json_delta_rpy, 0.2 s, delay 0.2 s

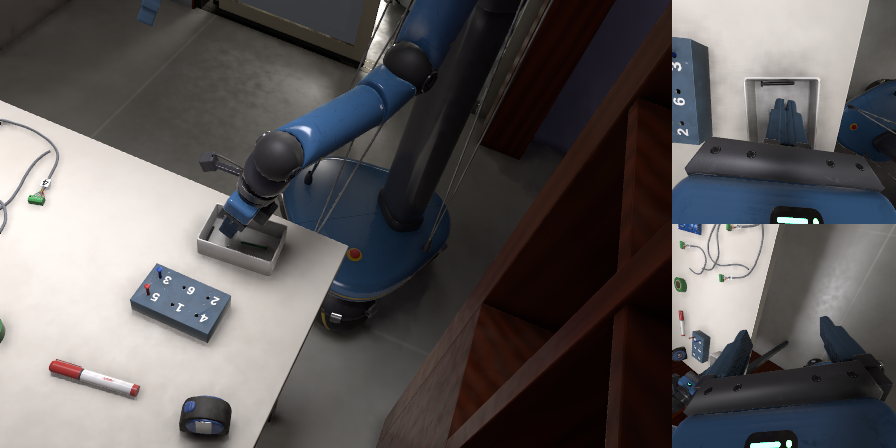R 612 -19 201, 41 28 -87, -10 -93 -35, 94. L 523 406 42, 28 -16 -95, -66 -75 -7, 3. Camera 655 1027 884, -30 -55 -78, -95 28 17

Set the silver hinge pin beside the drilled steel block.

{"left": {"position": {"x": 4.9, "y": 5.0, "z": -3.6}, "rotation": {"roll": 0.0, "pitch": 0.0, "yaw": 0.9}, "grip": 0.13}}
